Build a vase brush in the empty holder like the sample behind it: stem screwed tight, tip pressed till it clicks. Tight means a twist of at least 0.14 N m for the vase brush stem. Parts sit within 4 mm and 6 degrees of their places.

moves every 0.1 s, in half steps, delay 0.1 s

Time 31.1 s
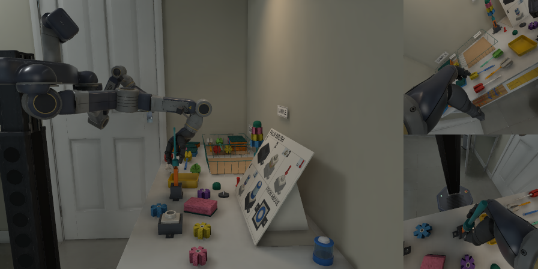C509 R473571529492590458423521560036t515521625i524573626m506572626r490541565l478539560e425510537 L420530641500600500400500498096t515512623i521394624m504394625r487393622l472396602e354543657

R497500497500494500500t501514496i499494497m500493497r500500497l501500497
R500500497500522500500t501513497i499494498m500493498e510492488
R501500496500550500500t500509498i499495499m500494498r500500497
R504500495500576500500t501511497i499494499m500493498r500500497l501500498
R505502494500594500500t502514496i499494498m500492497l501501498e517478477
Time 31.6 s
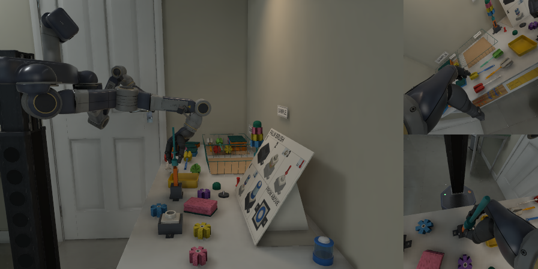C509 R473571529496590457418521553021t515529624i524566625m506566625r490541563l479539557e426509536 L420530641500600500400500498096t515512623i521394624m504394625r487393622l472396602e355543657

R505502494501602498500t503516495i499493498r500500497l501501498
R504502493501604498500t503518494i499492497m500491496r500501497l500500498
R502502491500602500500t503520494i499491498m500490496l500500498e489470509
R499500492500602500500r500501497l500500498
R499500492500602500500t502516495i499493498m499491497l500501498
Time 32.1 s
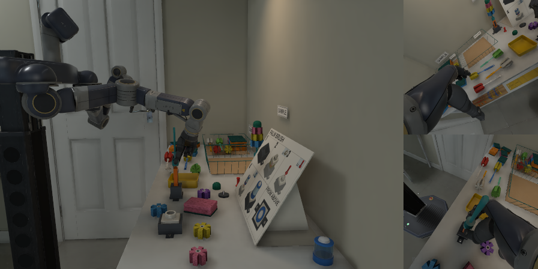C509 R473571528462590481502521598020t514530624i524565625m506566625r490541559l479540554e427502534 L420530641500600500400500498096t515512623i521394624m504394625r487393622l472396602e354543657

R498500490500602500500t503518494i498492497m499490496e466474531
R495502490500602500500t503520493r500501499l500501499e456472536
R494502492499602502500l500501499
R491502492499602502500e430504556
R491502492497602500500e411530566
